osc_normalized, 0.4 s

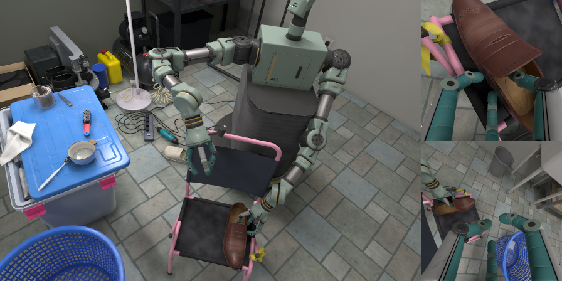R 606 -309 695, 59 38 -71, 60 -80 7, 38, tips 0 -8 145, 22 11 146, -42 24 147. L 584 -82 260, 26 -40 -88, -6 -91 40, 46, tips 0 41 146, 25 -11 146, -21 -11 146. Camera 1142 -343 1418, -68 4 -73, -6 99 11

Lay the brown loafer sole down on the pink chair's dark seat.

[0.000, 0.000, 0.000, 0.000, 0.000, 0.000, 0.46, 0.000, 0.000, 0.000, 0.000, 0.000, 0.000, 0.000, 0.000, 0.000, -0.014, 0.104, 0.303, 0.000, 0.000, 0.000, 0.12, 0.000, -0.021, 0.002, 0.050, -0.051, 0.000, -0.070, -0.050, -0.003]
